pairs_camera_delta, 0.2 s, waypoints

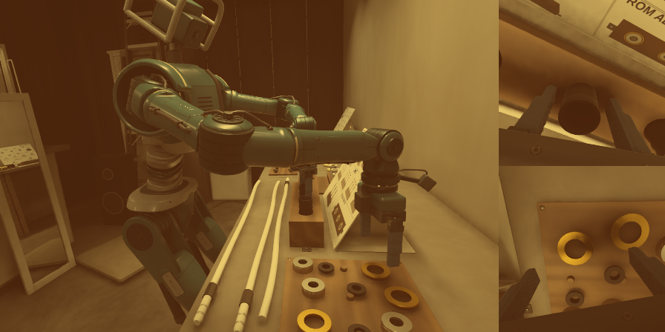R 266 162 598, 7 97 23, 4 23 -97, 110. L 180 84 920, 7 97 24, 4 24 -97, 62. Base. Camera 388, -7 -97 -23

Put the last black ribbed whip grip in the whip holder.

R: position x=-1 y=+0 z=+0 | L: position x=-2 y=-29 z=-7 rotation rx=-0.2 ry=+0.3 rz=+0.0 | base forward=-1 left=+0 turn_left=+0.0
